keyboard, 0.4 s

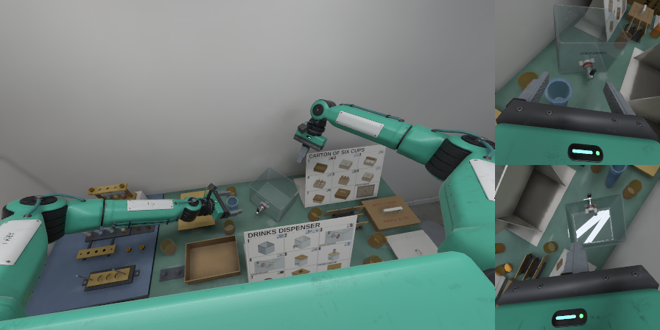R 217 564 507, -26 92 -31, -75 1 66, 0. L -62 729 402, 72 54 44, 53 -1 -85, 96. Base. Camera 898, 0 76 65, 100 0 0

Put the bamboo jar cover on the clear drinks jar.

R> d1 L> a82 f37 s3 e8 j2
